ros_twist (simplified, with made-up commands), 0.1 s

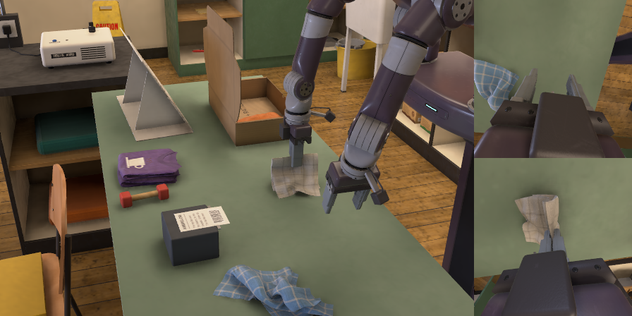R 427 -113 68, 0 0 -100, 1 -100 0, 6. L 443 232 142, 1 -37 -93, -100 1 -1, 60. Base. Camera 917 1208 815, -21 -86 -47, -97 24 -1

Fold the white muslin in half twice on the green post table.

right_twist: {linear: {x: 0.004, y: -0.052, z: -0.045}, angular: {x: 0.00, y: 0.00, z: 0.00}}
right_gripper: {position: 0.004}
left_twist: {linear: {x: 0.000, y: 0.000, z: 0.000}, angular: {x: 0.00, y: 0.00, z: 0.00}}
left_gripper: {position: 0.060}
cmd_vel: {linear: {x: 0.000, y: 0.000}, angular: {z: 0.00}}
